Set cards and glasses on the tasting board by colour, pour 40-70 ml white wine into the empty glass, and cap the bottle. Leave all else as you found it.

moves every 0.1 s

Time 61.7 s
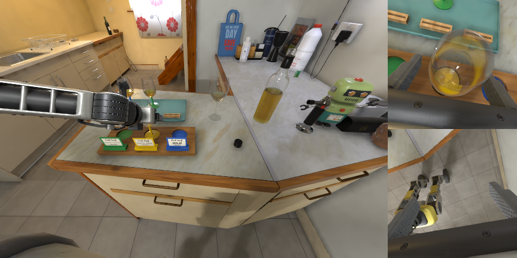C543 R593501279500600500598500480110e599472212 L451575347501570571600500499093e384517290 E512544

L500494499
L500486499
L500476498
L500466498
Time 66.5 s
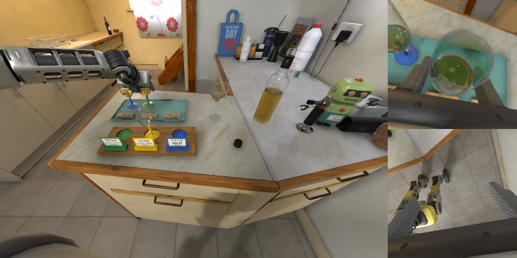C543 R593501279500600500598500480110e599472212 L438566389501571571600500499064e392514298 E512544

L476496464e470500469
L466499472
L462502476
L473505468
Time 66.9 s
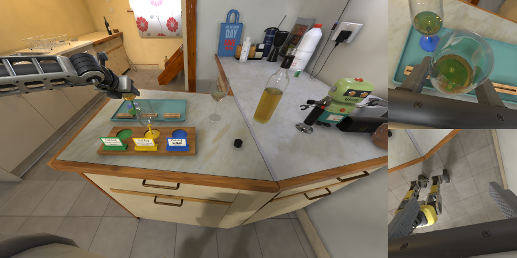C543 R593500279500600500598500480110e599472212 L426566378501571571600500499064e379517284 E512544

L488505457
L497504452
L499505453
L500506460
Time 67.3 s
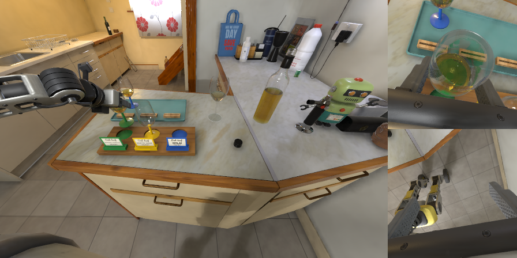C543 R593500279500600500598500480110e599472212 L423568356501571571600500499064e371525269 E512544

L500507467
L500507476
L500507484
L500504492
